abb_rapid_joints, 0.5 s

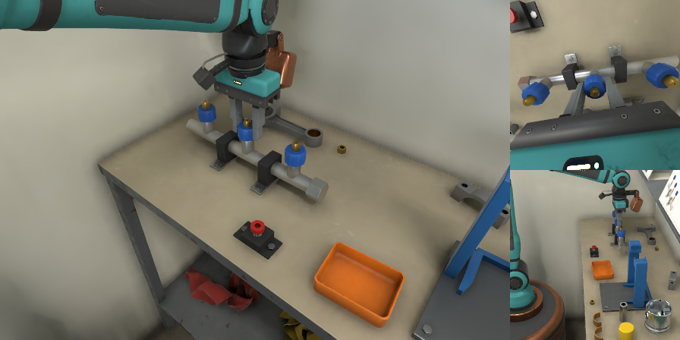R joints 1 -4 112 0 71 5, 602 -14 101, 0 0 -100, 11 99 0, 36. Camera 135 -295 478, 65 37 -66, 49 -87 -1
MoveAbsJ [1.4,-4.1,112.4,-0.2,71.4,5.0], vmax, fine, tool0;
g_MoveTo 35.9;

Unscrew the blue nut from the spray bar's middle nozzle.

MoveAbsJ [1.5,-4.2,112.3,0.0,71.6,-67.7], vmax, fine, tool0;
g_MoveTo 25.9;
